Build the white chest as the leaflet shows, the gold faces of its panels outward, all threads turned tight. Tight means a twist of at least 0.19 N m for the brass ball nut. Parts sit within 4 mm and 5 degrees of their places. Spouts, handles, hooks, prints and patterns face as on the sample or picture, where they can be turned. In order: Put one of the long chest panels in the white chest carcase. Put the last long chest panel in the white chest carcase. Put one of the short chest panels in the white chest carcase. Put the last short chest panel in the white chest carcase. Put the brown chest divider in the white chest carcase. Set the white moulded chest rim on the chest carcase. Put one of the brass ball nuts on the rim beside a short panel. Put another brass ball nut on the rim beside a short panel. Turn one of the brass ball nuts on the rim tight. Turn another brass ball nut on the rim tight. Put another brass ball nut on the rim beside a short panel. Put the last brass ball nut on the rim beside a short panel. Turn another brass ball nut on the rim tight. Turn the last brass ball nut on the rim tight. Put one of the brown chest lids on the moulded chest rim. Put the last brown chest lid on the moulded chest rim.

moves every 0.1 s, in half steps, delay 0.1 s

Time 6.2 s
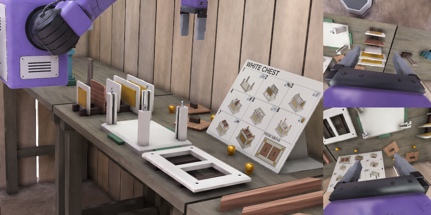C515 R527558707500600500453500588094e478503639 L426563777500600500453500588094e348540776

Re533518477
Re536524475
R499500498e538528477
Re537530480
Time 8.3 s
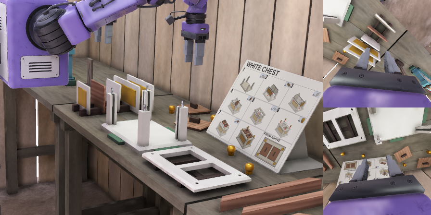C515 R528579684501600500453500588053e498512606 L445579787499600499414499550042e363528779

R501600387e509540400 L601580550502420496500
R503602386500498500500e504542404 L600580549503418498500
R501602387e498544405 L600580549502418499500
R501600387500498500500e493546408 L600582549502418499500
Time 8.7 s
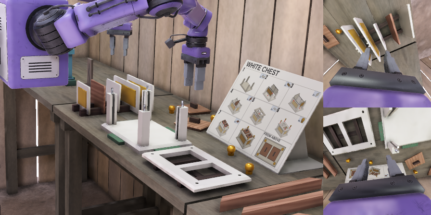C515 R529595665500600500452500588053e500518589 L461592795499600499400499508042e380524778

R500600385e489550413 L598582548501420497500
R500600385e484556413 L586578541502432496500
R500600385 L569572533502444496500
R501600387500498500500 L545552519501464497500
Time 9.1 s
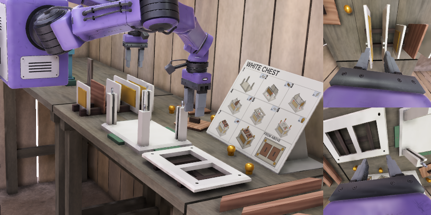C515 R529611647500600500451500587053e498526574 L476605803499600499406499465042e401528775

R500598390 L522532510
R499594402
R500584420 L501506502502498499500
R499562449 L500502500
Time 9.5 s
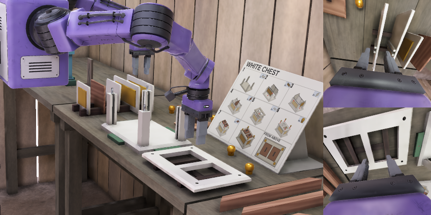C515 R529628629500600501450499587053e494534563 L482612805500600499413499451042e409533772

R500538474
hold
R501506497
hold
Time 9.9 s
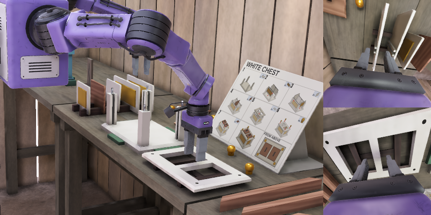C515 R530636623500600501450499587053e493537560 L482612805500600500413500450042e409532772

hold
L501516502
L501532502
L500548504
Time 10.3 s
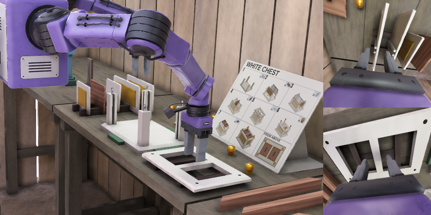C515 R530636622500600500450500587053e493538560 L482613805500600500413500450042e409533772

L500552504e509532499
L499544503
L499530503
hold
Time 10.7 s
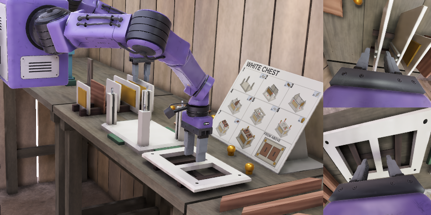C515 R530636623500600500450500587053e493538560 L482621806500600500413500450042e411537772

hold
hold
L500500500500500500466
hold
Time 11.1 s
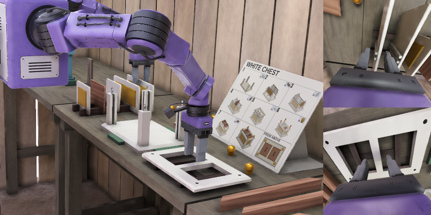C515 R530636623500600500450500587053e493538560 L482622806500600500413500450042e411538772

hold
hold
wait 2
L500482500
L500462500
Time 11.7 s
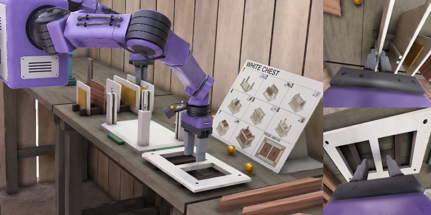C515 R530636623500600500450500587053e493538560 L482622806500600500413500450015e411538772

L500430500
L499406498
L500378496500502500500e478448502
L500362493500506500500
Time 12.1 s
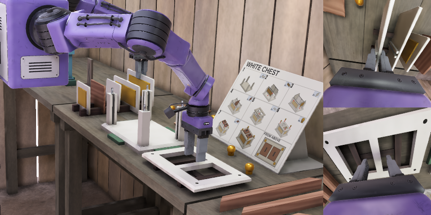C515 R530636623500600500450500587053e493538560 L482614806500600500413500450015e409534772

L504356476500520500500
L509360457500540500500
L517382424500572500500e485450491
L525406395500600500500e490464492
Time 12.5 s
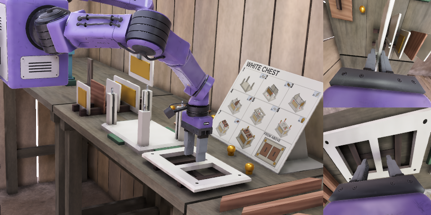C515 R530636623500600500450500587053e493538560 L482592804500600500409500458015e406524772

L530440373500620500500e499478494
L534466360500632500500e507490493
L535488354498638501500e516500492
Re499504498 L534496353498642501500e526506489
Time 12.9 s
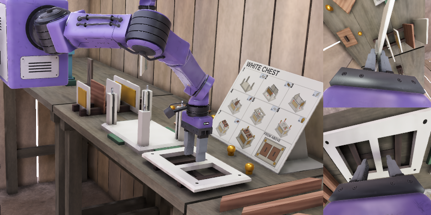C515 R530636623500600500451500587053e493538560 L487580786501600501401500517015e404519771

L534498353500642500500e534510486
L533498351500640500500e542512481
L533500351500640500500e549514477
L533500351500640500500e555516471
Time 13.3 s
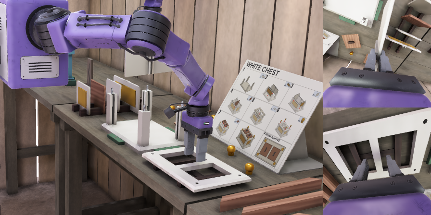C515 R530636623500600500450500587053e493538560 L493580762500600500443500582015e409520769

L534500353500640500500e561520465
L535500354500640500500e564522459
L534498353498640501500e568526451
L533500355498638501500e570530445
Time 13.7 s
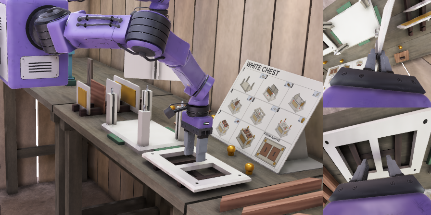C515 R530636623500600500450500587053e493538560 L498580738500600501518499598015e419523763

L530508369499624498500e564532447
L525516391499604498500e553532453
L515518430499568498500e535528469
L509514464e518520484
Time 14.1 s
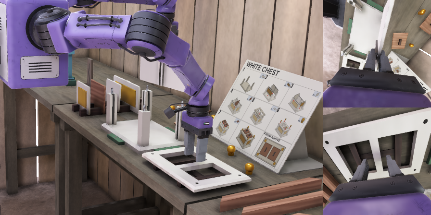C515 R530636622500600500450500587053e493538560 L504581716500600500578500563015e429528755

L503508489500514500500e506508494
hold
hold
hold
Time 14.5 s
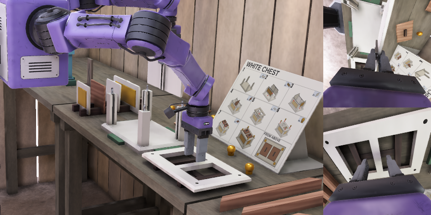C515 R530636623500600500450500587053e493538560 L505583712500600500587500550015e432530753

hold
L499512503
L500524504
L500540504
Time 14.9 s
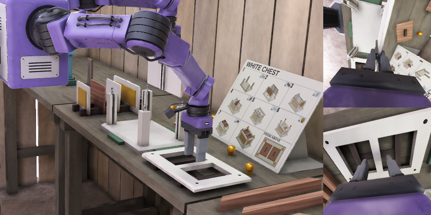C515 R530636623500600500450500587053e493538560 L505583712500600500587500549015e432530753

L501546502
L501546502
L500544500e500526504
L500554500e500532504
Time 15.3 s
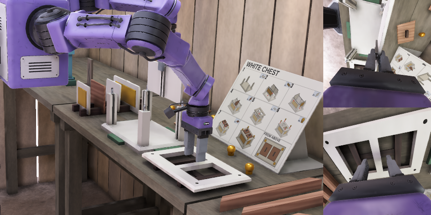C515 R530636623500600500450500587053e493538560 L505590713500600500587500549015e432533753

L498572501e501546506
Re500500500 L498588501
L500600500
L499602498
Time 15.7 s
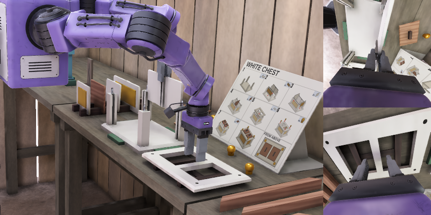C515 R530636623500600500451500587053e493538560 L505600713500600500587500549015e433540754

L499594498
L499574498
L498552501
hold
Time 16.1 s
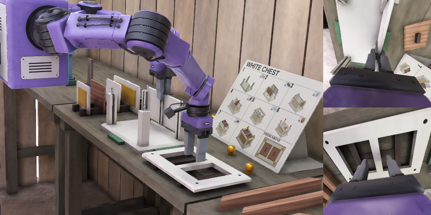C515 R530636623500600500450500587053e493538560 L505616713500600500587500549015e433548753

L498512501
hold
hold
L500502500500500500527
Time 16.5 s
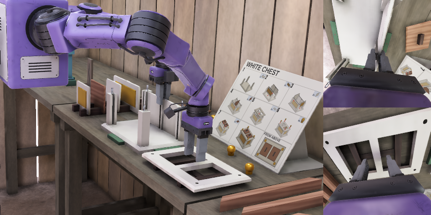C515 R530636623500600500450500587053e493538560 L505619713500600500587500549015e433549753

hold
hold
hold
L500494500
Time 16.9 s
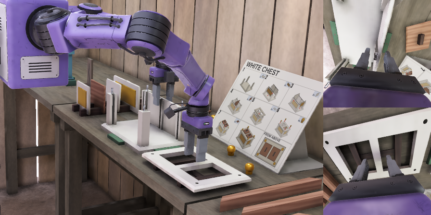C515 R530636623500600500450500587053e493538560 L505619713500600500587500549042e433549753

L500474500
L498446501e494474509
L495414510e489462516
Re500500500 L489392523
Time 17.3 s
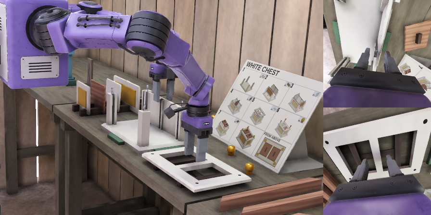C515 R530636623500600500450500587053e493538560 L505615713500600500587500550042e433547753

L479394553
L465412580
L454444605
L447472620e422488569
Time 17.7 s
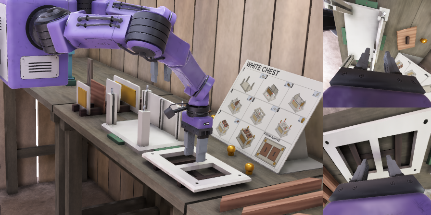C515 R530636622500600501450500587053e493538560 L502599721500600501587499549042e428540758

L445494628e419506566
L444504631
L444508631
L443510629e419514547
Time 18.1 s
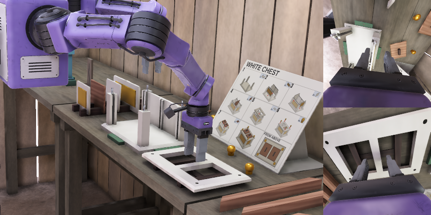C515 R530636623500600500450500587053e493538560 L493597741500600500587500550042e416539769

L443510629
L443510629500500500500
L444510631
L443510629e430512524
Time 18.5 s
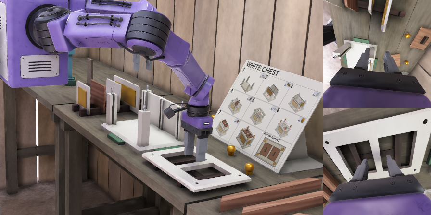C515 R530636623500600500450500587053e493538560 L484599762500600500587500549042e403541776

L443510629e437518520
L443512629
L445522625
L448536619
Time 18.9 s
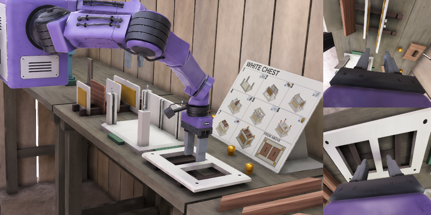C515 R530636623500600500450500587053e493538560 L474600783500600500587500549042e392543780

L459558591
L474568561
L486560530
L496538512
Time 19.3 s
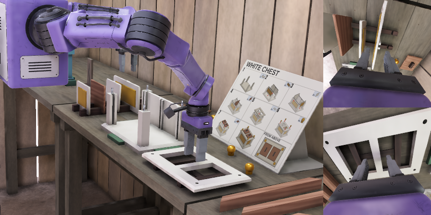C515 R529636623500600500450500587053e493538560 L468609797500600500587500549042e386546781

hold
hold
hold
L500500500
hold
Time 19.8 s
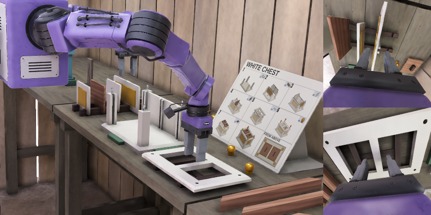C515 R530636623500600500450500587053e493538560 L468613798500600500587500549042e386547781

hold
L500516500e504512500
L500532500500498500500e502516499
L501548502e511522498
L501550502e511520498
